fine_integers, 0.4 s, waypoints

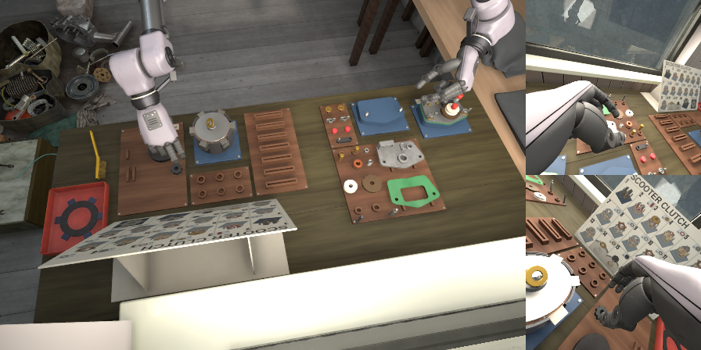R 397 -442 101, 1 1 -100, 96 28 2, 45, tips 15 16 125, 23 77 126, 5 77 126, -11 41 65, -27 37 59. L 376 217 185, 0 -78 -62, -100 0 0, 16, tips 15 -25 124, 22 -68 126, 5 -43 74, -11 -40 66, -27 -38 59. Base. Camera 836 -268 814, -41 6 -91, 14 99 0
39746,-44197,10144,18849,25026,203,4529,1459,1648,12459,2319,7702,12594,500,7652,12556,-1139,4070,6479,-2701,3743,5905,37632,21657,18466,16877,-16842,8135,1551,1519,-2493,12413,2230,-6765,12591,500,-4324,7407,-1130,-3993,6582,-2707,-3772,5946,0,0,0

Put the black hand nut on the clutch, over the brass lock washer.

41215,-46466,3600,18735,25151,192,4529,1469,1600,12459,2334,7713,12593,500,7661,12552,-1158,4081,6526,-2729,3741,5947,37591,21724,18467,16875,-16843,8124,1565,1529,-2503,12415,2174,-6776,12588,500,-4326,7417,-1136,-3993,6592,-2739,-3783,5891,-3,-6,0
